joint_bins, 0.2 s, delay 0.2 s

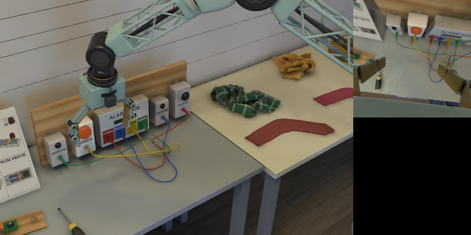R joints 45 53 71 -9 50 51, 710 -735 210, 0 -17 -98, -100 1 0, 176. Torso joints 203. Camera 1257 413 1127, -50 -66 -56, -80 59 1

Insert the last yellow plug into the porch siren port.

done
